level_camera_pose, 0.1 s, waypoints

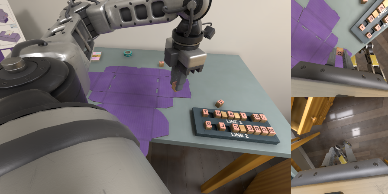R 403 274 -246, 0 100 0, -12 0 -99, 34. L 95 264 314, 0 100 0, 36 0 -93, 21. Base. Head 54 46. Camera 387, 0 72 70, 100 0 0
R601569188500600500488500401034 L524566329500600500536500407021 B500500500 E500500

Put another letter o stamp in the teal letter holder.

L553580307500600500490500401000 E497500
